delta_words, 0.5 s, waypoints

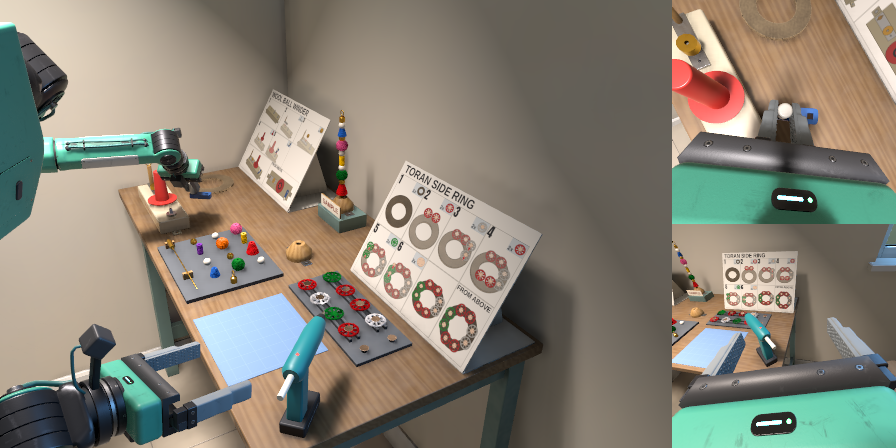R -151 477 528, 74 19 64, 67 -12 -73, 110. L -414 642 1473, 9 79 61, 99 0 -13, 16. Base. Camera 742, 0 46 89, 100 0 0

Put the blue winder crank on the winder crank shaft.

R near 1 tipaway 0 L left 56 up 27 near 105 ccw 27 close 16 B500500500
